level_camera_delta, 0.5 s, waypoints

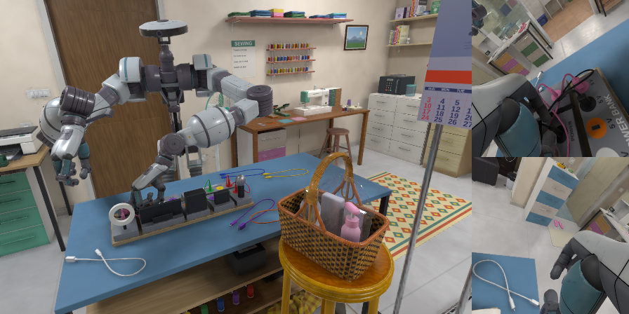R -486 328 716, 0 100 0, -7 0 -100, 9, tips 24 37 133, 26 79 135, 9 54 92. L -339 507 847, 5 99 -12, 76 3 64, 6, tips 24 -39 133, 26 -78 135, 9 -54 91. Base. Camera 576, -2 35 94, 100 4 0

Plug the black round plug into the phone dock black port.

R496508498501500500500t500499500i500499500m500500500 L500488500501500501502t500501500i500499500m500500502 B500500500
